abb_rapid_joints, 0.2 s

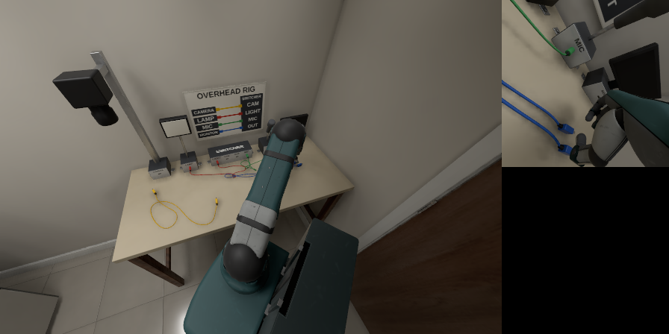R joints 83 51 87 -2 -38, 134 -684 908, -34 -25 -91, 59 -81 0, 16, tips 17 25 107, 17 68 108, 7 43 74. Torso joints 677. Base. Head -59 47. Camera -19 104 1629, 36 -59 -73, -86 -52 0
MoveAbsJ [83.1,51.5,86.7,-1.8,-37.8], vmax, fine, tool0;
g_MoveTo 15.9;
Set_thumb [16.9,25.0,106.8];
Set_index [17.1,68.4,107.6];
Set_middle [6.7,43.4,74.1];
Set_torso [677.0];
Set_base [0.0,0.0,0.0];
Set_head [-58.8,46.6];

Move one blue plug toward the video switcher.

MoveAbsJ [83.1,53.4,86.4,-3.4,-37.8], vmax, fine, tool0;
Set_thumb [16.9,24.9,106.8];
Set_index [16.7,68.9,107.5];
Set_middle [6.7,43.6,73.4];
